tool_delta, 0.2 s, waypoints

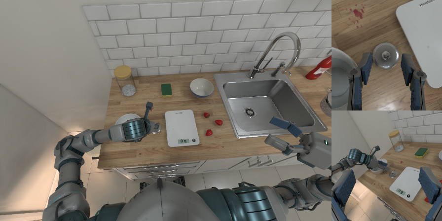R 292 365 177, -78 13 61, 62 35 71, 96. L -69 644 337, 21 82 54, 93 0 -36, 47. Base. Camera 1649, 0 84 54, 100 0 0

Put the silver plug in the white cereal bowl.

R500500500500500500500 L489499522500500500500
